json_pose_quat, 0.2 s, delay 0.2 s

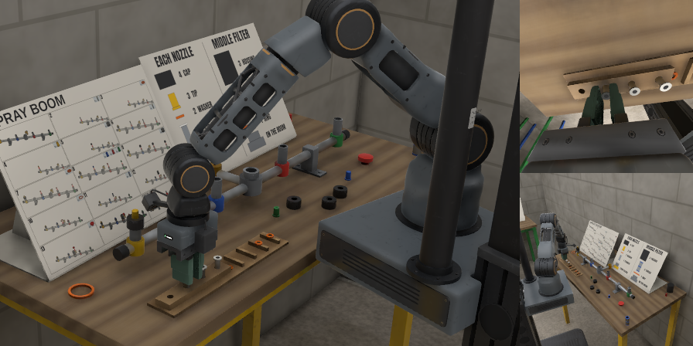R 233 448 47, 0 -1 -100, 22 -97 1, 14. Base. Camera -771 1222 798, 67 -62 -41, -66 -75 5
{"arm": {"position": [0.233, 0.448, 0.047], "rotation": [0.004, 0.994, 0.112, -0.001], "gripper": 0.014}, "base": [0.000, 0.000, 0.000]}

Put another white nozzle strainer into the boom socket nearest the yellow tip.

{"arm": {"position": [0.237, 0.444, 0.080], "gripper": 0.010}}
